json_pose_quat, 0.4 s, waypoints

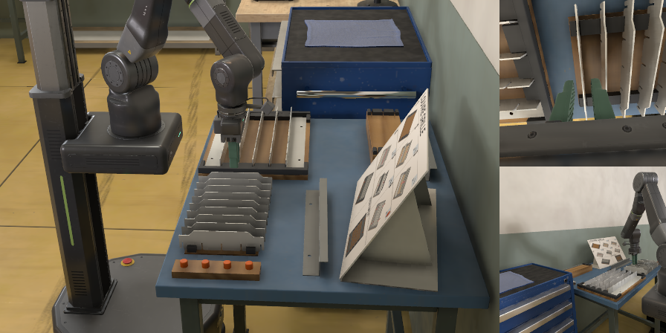R 379 -285 87, 0 0 -100, 0 -100 0, 20. Base. Camera 584 -1817 853, -10 89 -45, 100 9 -3
{"arm": {"position": [0.379, -0.285, 0.087], "rotation": [0.001, -1.000, -0.001, 0.000], "gripper": 0.020}, "base": [0.000, 0.000, 0.000]}

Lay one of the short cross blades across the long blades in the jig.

{"arm": {"position": [0.379, -0.283, 0.056]}}
